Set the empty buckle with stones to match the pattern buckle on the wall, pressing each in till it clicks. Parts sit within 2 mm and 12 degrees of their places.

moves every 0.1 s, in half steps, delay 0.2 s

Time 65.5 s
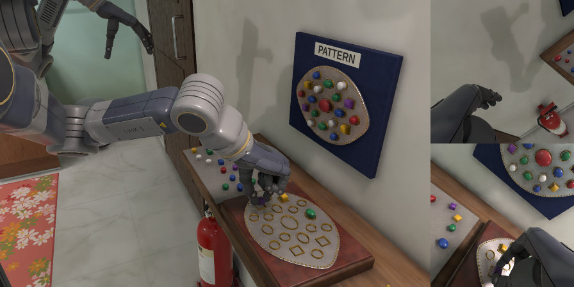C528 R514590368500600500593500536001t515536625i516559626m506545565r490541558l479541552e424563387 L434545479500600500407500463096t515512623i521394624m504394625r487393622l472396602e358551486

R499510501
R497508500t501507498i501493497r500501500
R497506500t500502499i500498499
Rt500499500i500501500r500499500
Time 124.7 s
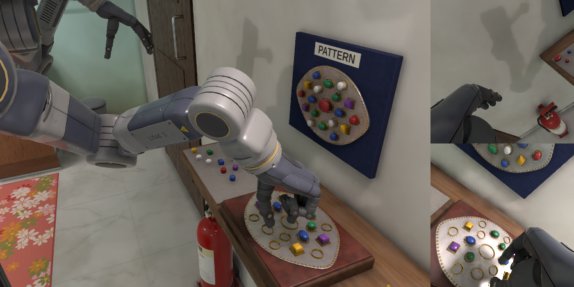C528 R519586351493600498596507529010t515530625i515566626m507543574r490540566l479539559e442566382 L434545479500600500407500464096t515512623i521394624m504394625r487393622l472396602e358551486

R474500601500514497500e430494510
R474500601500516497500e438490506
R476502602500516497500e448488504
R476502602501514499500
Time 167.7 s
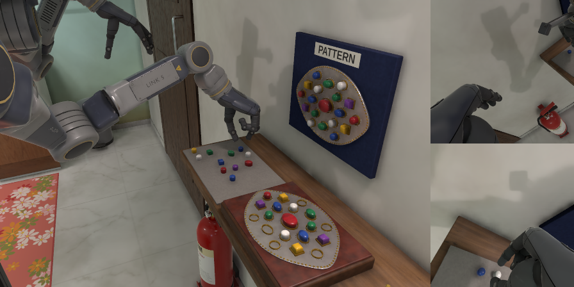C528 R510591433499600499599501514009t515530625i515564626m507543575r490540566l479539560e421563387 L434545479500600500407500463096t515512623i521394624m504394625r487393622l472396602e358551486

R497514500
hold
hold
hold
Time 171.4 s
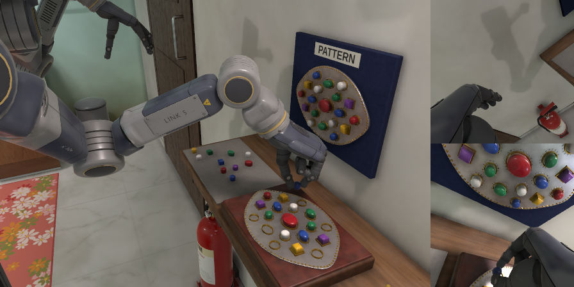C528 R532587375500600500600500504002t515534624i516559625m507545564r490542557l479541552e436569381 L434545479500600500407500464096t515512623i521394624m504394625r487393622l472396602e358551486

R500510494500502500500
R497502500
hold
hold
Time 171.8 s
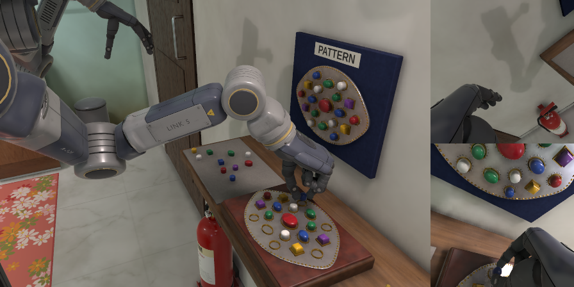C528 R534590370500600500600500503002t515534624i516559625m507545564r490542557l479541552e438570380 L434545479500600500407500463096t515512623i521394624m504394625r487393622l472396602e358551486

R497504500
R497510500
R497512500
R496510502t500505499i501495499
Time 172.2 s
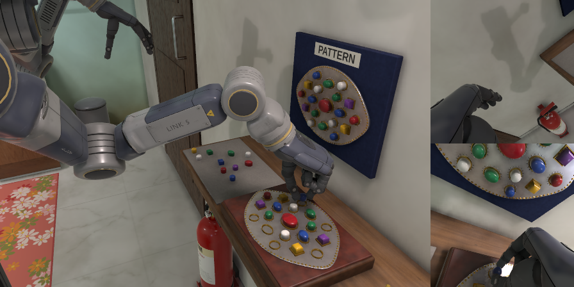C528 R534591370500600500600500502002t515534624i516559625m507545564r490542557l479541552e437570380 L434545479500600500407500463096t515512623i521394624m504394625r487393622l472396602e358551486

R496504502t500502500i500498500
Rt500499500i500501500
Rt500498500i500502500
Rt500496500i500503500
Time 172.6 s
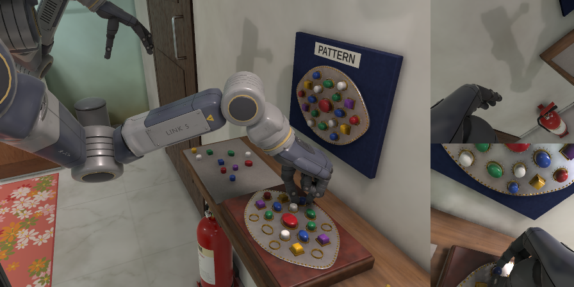C528 R534592370500600500600500503003t515534625i516560626m507545564r490542557l479541552e437571379 L434545479500600500407500463096t515512623i521394624m504394625r487393622l472396602e358551486

Ri499503500
Rm500500502r500499502l500499501
Rr500500503l500499504
Rm500498505r500499504l500499503
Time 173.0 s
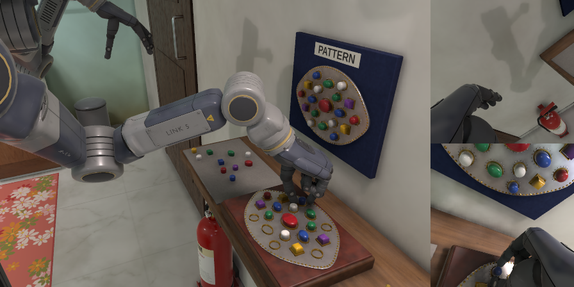C528 R534592370500600500600500502008t515531625i516562626m507545564r490542557l479541552e437571379 L434545479500600500407500463096t515512623i521394624m504394625r487393622l472396602e358551486

Rm499499504
Rr500500502l500500502
Rm500500502r500500502
Rm500500502r500500502
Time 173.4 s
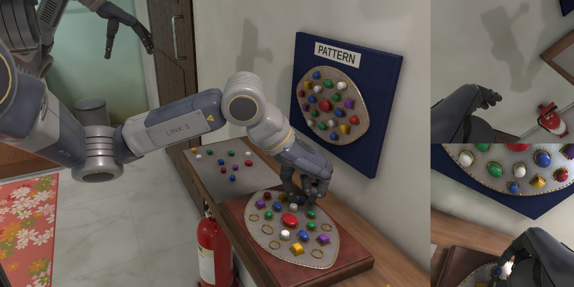C528 R534592370500600500600500502008t515530625i515564626m506543569r490541561l478540555e437571379 L434545479500600500407500463096t515512623i521394624m504394625r487393622l472396602e358551486

Rm500500502r500500502l500500502
Rm500500502r500500502
R497498500m500500502r500500502
R497488500m500500502l501500501
R496478502499500501500m500500502r500499501
R486478501499500507500
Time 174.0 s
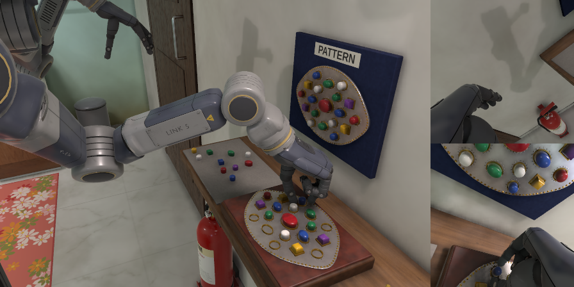C528 R534592369500600500600500503008t515530625i515564626m507543572r490541565l478540558e437571379 L434545479500600500407500463096t515512623i521394624m504394625r487393622l472396602e358551486

R477482501499500513500l500499501
R480490501501500511500
R486498501499500507500
R492504500
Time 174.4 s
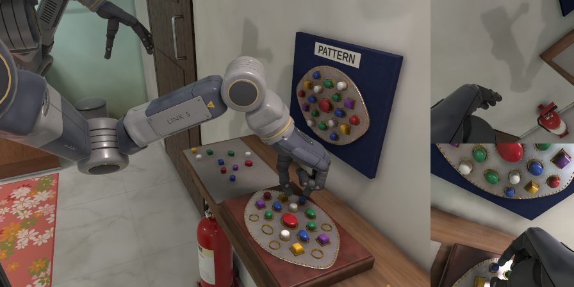C528 R531588370495600500600505503008t515530625i515564626m507543574r490540566l479540559e439568381 L434545479500600500407500463096t515512623i521394624m504394625r487393622l472396602e358551486

R496508502
R497514500
R497518500
R496524499i500501500
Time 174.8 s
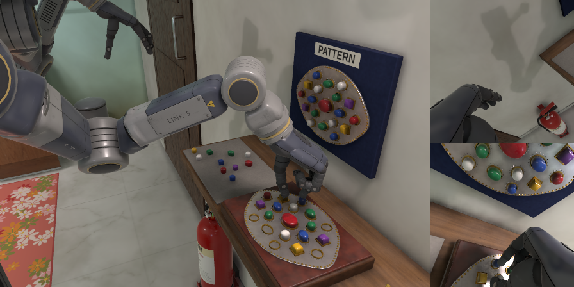C528 R530589370492600499600508502008t515530625i515563626m507543574r490540566l478539560e439568381 L434545479500600500407500464096t515512623i521394624m504394625r487393622l472396602e358551486

R497530497i500503500
R496536499
R493538499i499506502
Ri499508503
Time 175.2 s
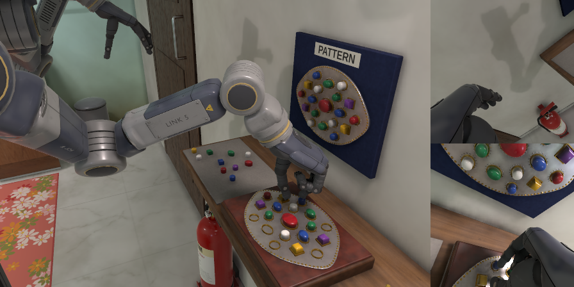C528 R531589370495600500600505502006t515530625i516560624m507543574r490540566l478539560e438569380 L433545479500600500407500463096t515512623i521394624m504394625r487393622l472396602e358551486

Ri498510504
Ri498511504
Ri498513504
R491530498i498514504
R490512499i498515504
R490492502i498516504e512484513
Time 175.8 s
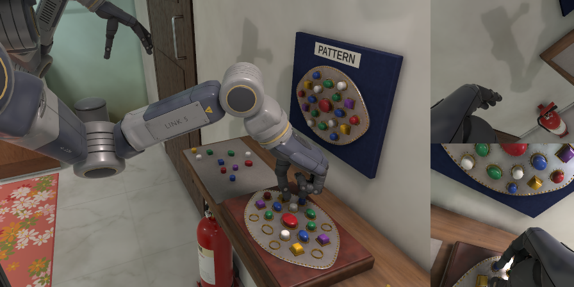C528 R531590370495600500600505502006t515530625i516558623m507543574r490540566l478539560e438570380 L433545479500600500407500463096t515512623i521394624m504394625r487393622l472396602e358551486

R488484513499496504500i498515503
R485482529499492501500i499508501
R474484547500484500500i500494499
R467490561501476499500i501490498
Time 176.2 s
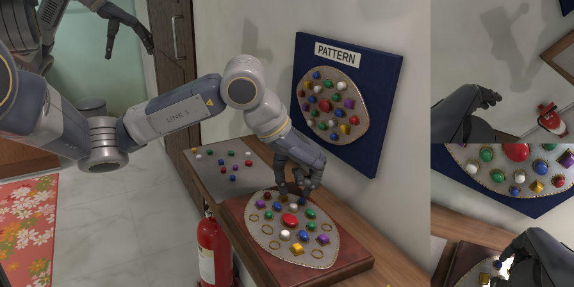C528 R529588372492600499600508504014t515530625i514574627m507543574r490540566l478539560e438568382 L434546479500600500407500464096t515512623i521394624m504394625r487393622l472396602e358551486

R463494574503472497500
R462496581503472497500e469498505
R461500586501474499500e471496506
R460502587500474497500i500499500e473500503
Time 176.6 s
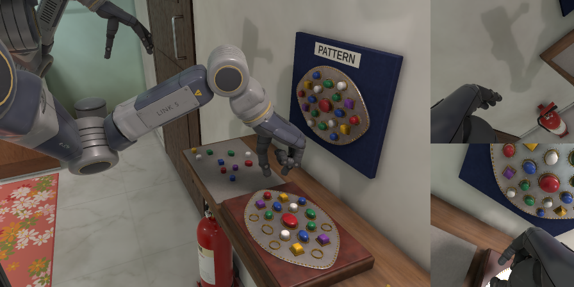C528 R523586384493600499598507520010t515530625i515565626m507543574r490540566l478539560e433568382 L434545479500600500407500463096t515512623i521394624m504394625r487393622l472396602e358551486

R459502584501474496500e476500500
R459502584503472497500e480498501
R459506584501472499500
R459508584501474499500
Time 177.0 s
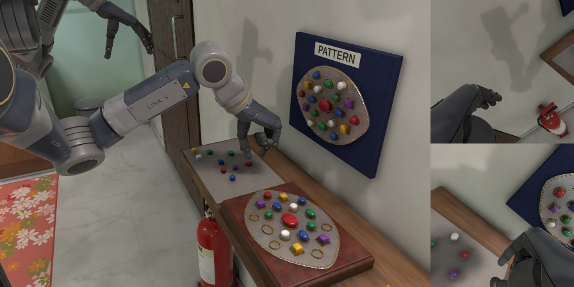C528 R514586405496600499591504542009t515530625i515564626m507543574r490540566l478539560e425568383 L434545479500600500407500463096t515512623i521394624m504394625r487393622l472396602e358551486

R461512580503474497500
R464518570503472497500
R472524555503472497500e497502497
R479530538503474497500
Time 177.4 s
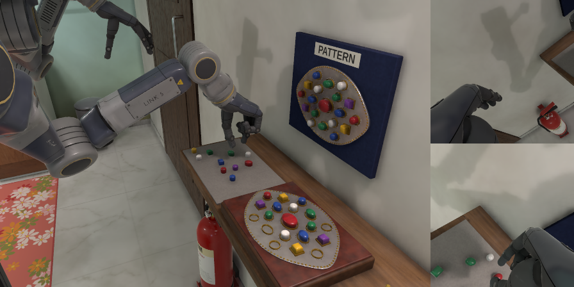C528 R506588423498600499580502560009t515530625i515564626m507543574r490540566l478539560e421569382 L434545479500600500407500463096t515512623i521394624m504394625r487393622l472396602e358551486

R488530519501478499500
R496524507501484499500
R499512501501492499500
hold
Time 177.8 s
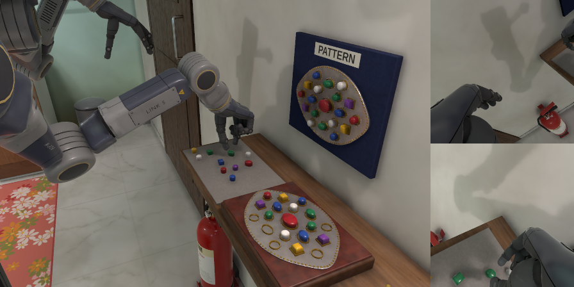C528 R503594430500600500568501574009t515530625i515564626m507543574r490540566l478539560e420570381 L434545479500600500407500463096t515512623i521394624m504394625r487393622l472396602e358551486

hold
R497512500
R497522500
R496522502
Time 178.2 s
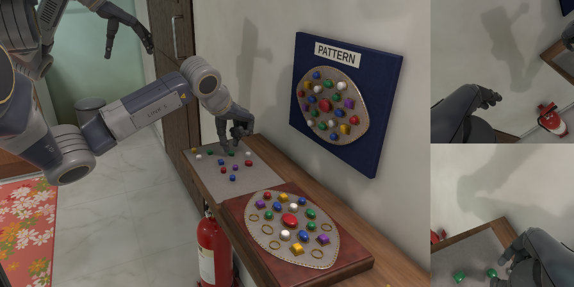C528 R503595430500600500566500575009t515530625i515564626m507543574r490540566l478539560e421571380 L434545479500600500407500463096t515512623i521394624m504394625r487393622l472396602e358551486

R496516502
hold
hold
Rt500505500i500495500
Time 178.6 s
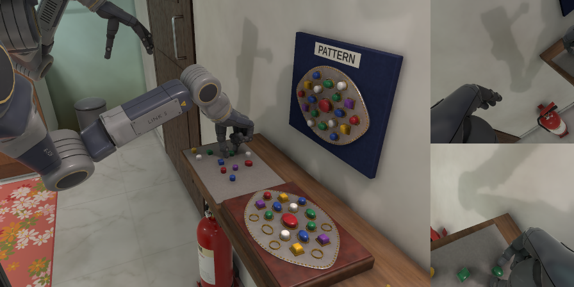C528 R503600430500600500566500575009t515530625i515564626m507543574r490540566l478539560e420573378 L434545479500600500407500463096t515512623i521394624m504394625r487393622l472396602e358551486

Rt500506500
Rt500506500i501494500
Rt500503499
Rt500506498i501493498m500500499r500501499l501500498
Rt500507497i501491497m500500497r500500497
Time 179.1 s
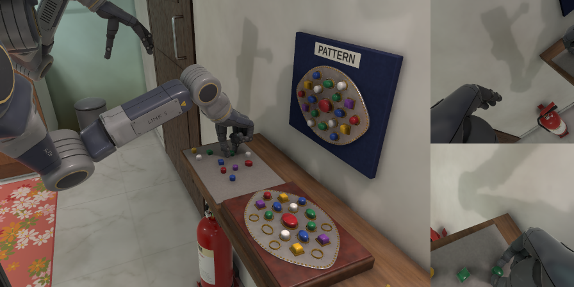C528 R503599430500600500566500575003t515534625i515561626m507543574r490540566l478539560e420573378 L434545479500600500407500463096t515512623i521394624m504394625r487393622l472396602e358551486

R497500500500502500500t501509498i502490497l501500497
R497488500m500500497r500500497l501500497
R498474496499504499500i501492498m500500497r500500497
R501462484499508499500m500500497r500500497l500500498
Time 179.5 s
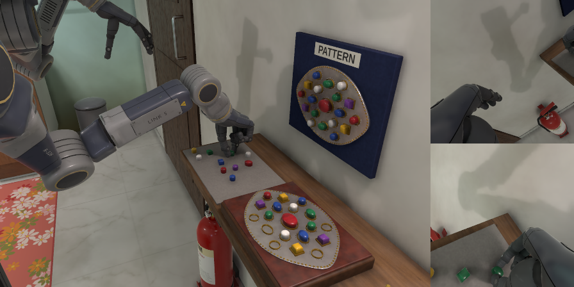C528 R503600430500600500566500575002t515534624i516559626m507543572r490540564l479539558e420573378 L434545479500600500407500463096t515512623i521394624m504394625r487393622l472396602e358551486

R502456467500512500500m500500497r500500497l500500498e502486515
R505460443500514500500e502492510
R510470420500514500500m500500497r500501498l500501498
R513480407500514500500
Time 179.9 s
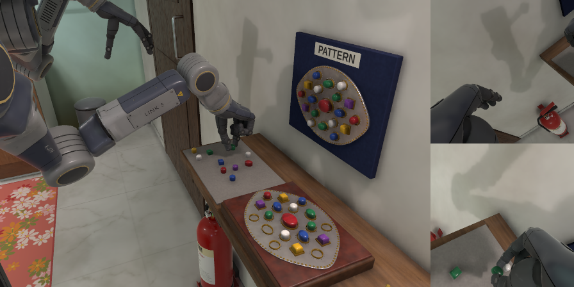C528 R503592426500600500571500571001t515535625i516559626m507544568r490540560l479539555e420571380 L434545479500600500407500464096t515512623i521394624m504394625r487393622l472396602e358551486

R514484403500514500500
R513490399499512501500m500501498r499501499l500501499e518508492
R513494399499512501500e519506493
R514496400497514500500e525508490
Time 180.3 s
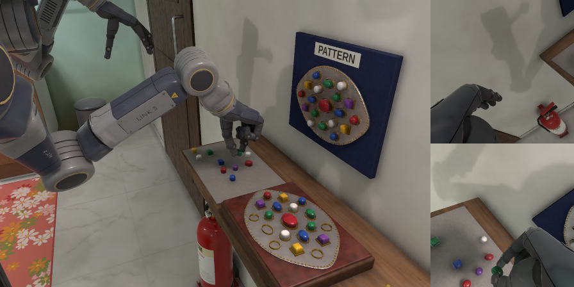C528 R507587406501600501578499562001t515535625i516559626m507544566r491541558l479540553e421574377 L434545479500600500407500464096t515512623i521394624m504394625r487393622l472396602e358551486

R514498400497514500500e529508491
R513500399500514500500e534508492
R513502402500514500500e536506492
R512504406500514500500e538504491
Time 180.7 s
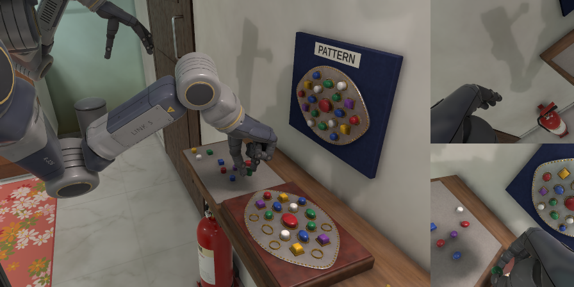C528 R510586383500600500584500554002t515535625i516559626m507545564r490541558l478541552e425576375 L434545479500600500407500463096t515512623i521394624m504394625r487393622l472396602e358551486

R512506412500512500500e538502491
R510508426497512500500
R505512443497514500500
R502514464500512500500
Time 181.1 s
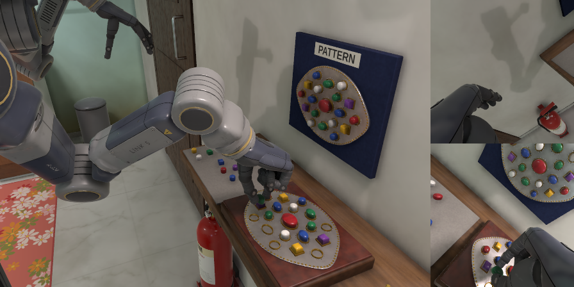C528 R514586362500600501589499545002t515535625i516559626m507545564r490541558l478541552e432577372 L434545479500600500407500463096t515512623i521394624m504394625r487393622l472396602e358551486

R502514480500508500500
R500510492
R497504500499502499500
hold
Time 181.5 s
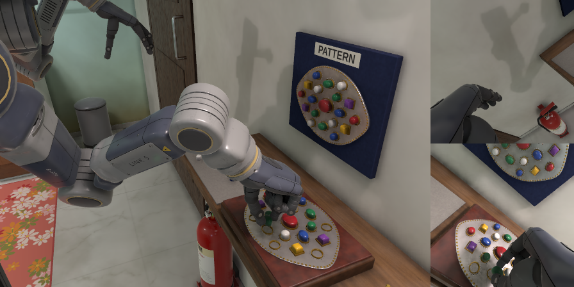C528 R515589353500600500593500537002t515535625i516559626m507545564r490541558l478541552e434579370 L434545479500600500407500463096t515512623i521394624m504394625r487393622l472396602e358551486

hold
R497504500500502500500
R497510500
R496510502
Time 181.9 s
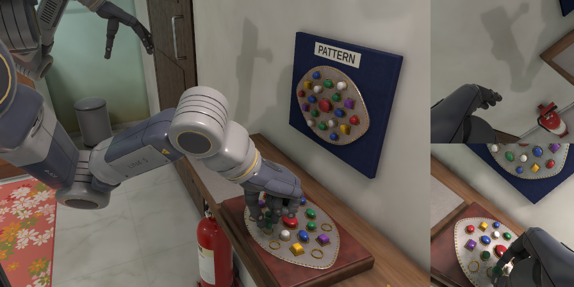C528 R515590353500600499593500537002t515535625i516559626m507545564r490541558l478541552e433579370 L434545479500600500407500463096t515512623i521394624m504394625r487393622l472396602e358551486

R496508502t501506498i501493498r500501500
Rt500502499i500498499
Rt500499500i500501500r500499500
Rt500498500i500502500r500499500
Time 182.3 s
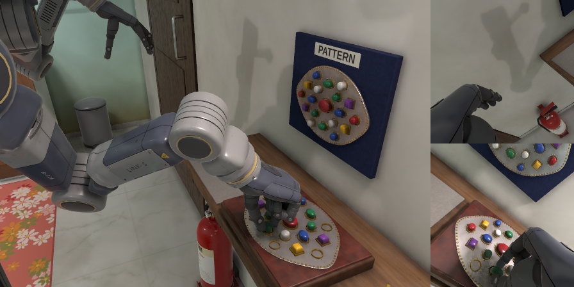C528 R515592353500600500593500536002t515535625i516559626m507545564r490541558l478541552e432580368 L434545479500600500407500464096t515512623i521394624m504394625r487393622l472396602e358551486

Rt500497500i500503500
Rt500496500i499504500
Rm500501503r500500502l500499503
Rm500501504r500498503
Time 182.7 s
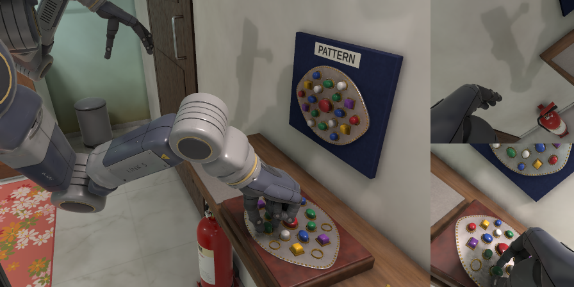C528 R515592353500600500593500536005t515532625i516561626m507545564r490541558l478541552e432580368 L434545479500600500407500463096t515512623i521394624m504394625r487393622l472396602e358551486

Ri500500499m499499506r500499506
Rm499500504l500500502
hold
Rm500500502r500500502l500500502
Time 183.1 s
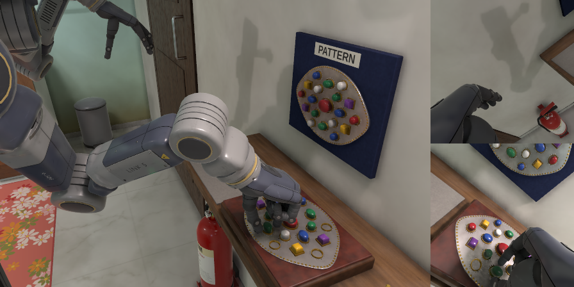C528 R515592353500600500593500536010t515529625i515565626m507545568r490539561l478540555e432580368 L434545479500600500407500463096t515512623i521394624m504394625r487393622l472396602e358551486

Rm500500502r500500502
Rl501500502
Rm500500502
hold
Rl500500501
Rm500499501
R496490502
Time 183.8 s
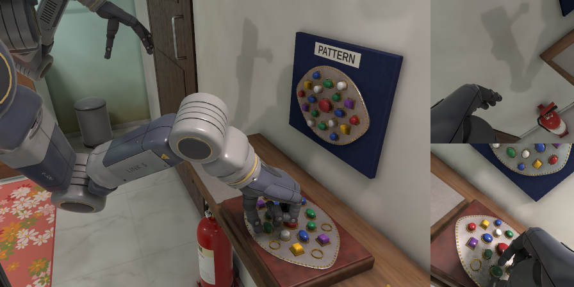C528 R515592353500600500593500536010t515529625i515564625m506544573r490540566l479540558e432580368 L434545479500600500407500463096t515512623i521394624m504394625r487393622l472396602e358551486

R494478500
R487476496499502507500m500500501l501499501
R481484494496502513500
R483492495496500510500
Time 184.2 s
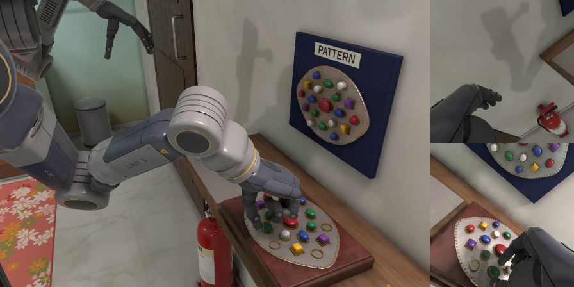C528 R514589352499600499593501536009t515529625i515564625m506543574r490540566l478540559e433579369 L434545479500600500407500463096t515512623i521394624m504394625r487393622l472396602e358551486

R486498498496498507500
R492504500
R497510500
R497514500e496500502
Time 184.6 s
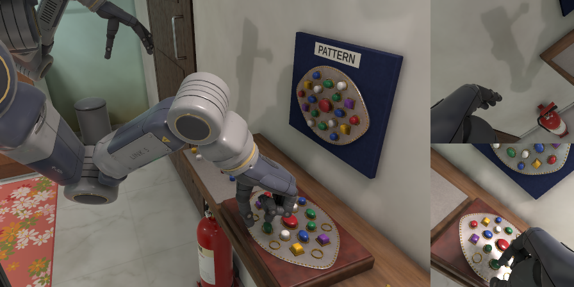C528 R511588351492600497593508536009t515529625i515564625m506544574r490540566l479539560e436578371 L434545479500600500407500463096t515512623i521394624m504394625r487393622l472396602e358551486

R497516500
R496524499
R497530497i500502501
R496534496
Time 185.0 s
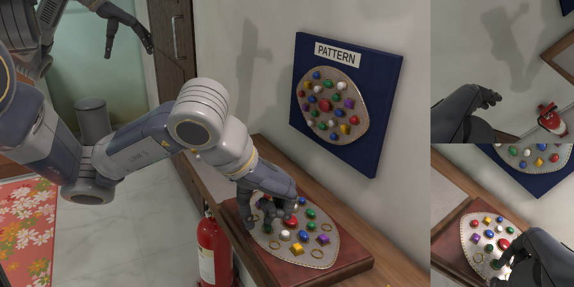C528 R512589351494600497593507536008t515529625i515562624m506544574r490540566l479539560e435578371 L433545479500600500407500463096t515512623i521394624m504394625r487393622l472396602e358551486

R493536496
R493536496i499506503
Ri499508504
Ri498509504
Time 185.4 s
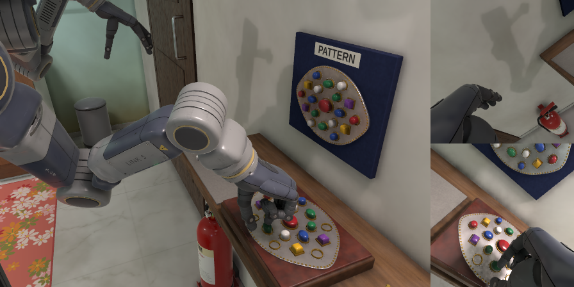C528 R512590352496600498593504536007t515529625i516559623m506544574r490540566l479539560e434579370 L433545479500600500407500463096t515512623i521394624m504394625r487393622l472396602e358551486

Ri498511504
R488532495i498512504
R490514496i498513504
R490494499i498514504
R494486516
R498482538i499504500
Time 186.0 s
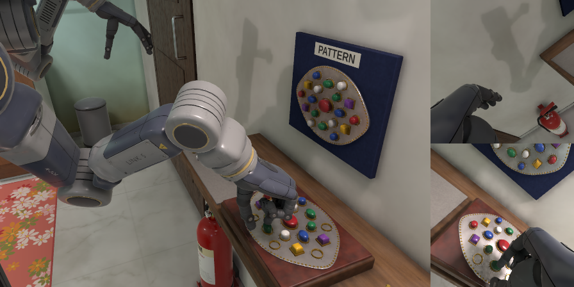C528 R512589352495600498593505536007t515529625i516560625m506544575r490540566l479539560e435578370 L433545479500600500407500463096t515512623i521394624m504394625r487393622l472396602e358551486

R496484561500496500500i501494498
R497490578501494496500i501493498e478488518
R500496594501494496500i501495498e473486521
R500496602501494499500
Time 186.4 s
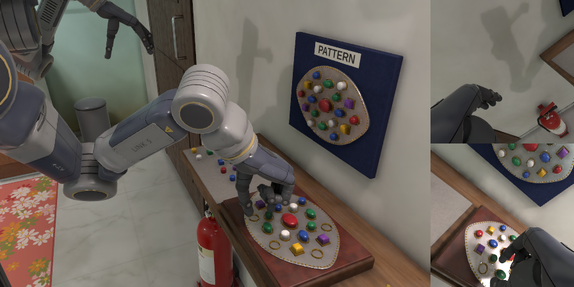C528 R511587357492600497593508536013t515529625i514571627m506544575r490540566l479539560e434577373 L434545479500600500407500464096t515512623i521394624m504394625r487393622l472396602e358551486

R500498605501494499500
R502500606501494496500
R500502608501494496500
R499504606503494497500e490480520
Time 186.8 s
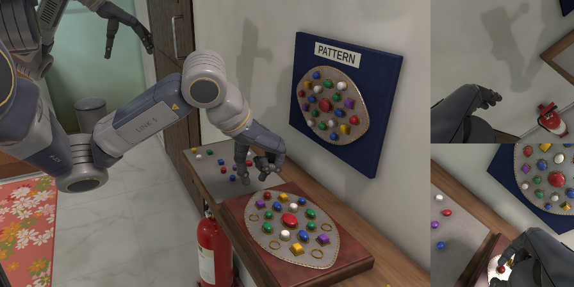C528 R512586380494600497591506541010t515529625i515564625m506544575r490540566l479539560e428574377 L434545479500600500407500463096t515512623i521394624m504394625r487393622l472396602e358551486

R500504605503494497500e493476523
R500506605501494496500e498478520
R500512599501494496500e504482517
R499516591503494497500e506486514
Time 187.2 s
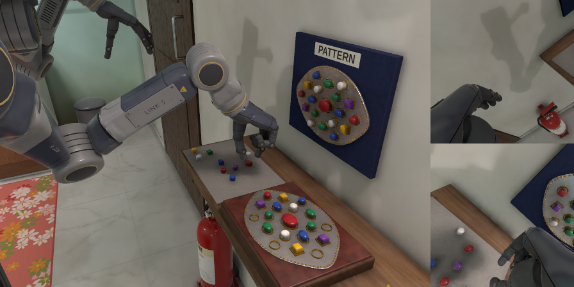C528 R513586404496600498589504545010t515529625i515564625m506544575r490540566l479539560e425570381 L434545479500600500407500463096t515512623i521394624m504394625r487393622l472396602e358551486

R500524572503494497500e506492508
R500530551503494497500
R497530527503494497500
R498524509503496497500
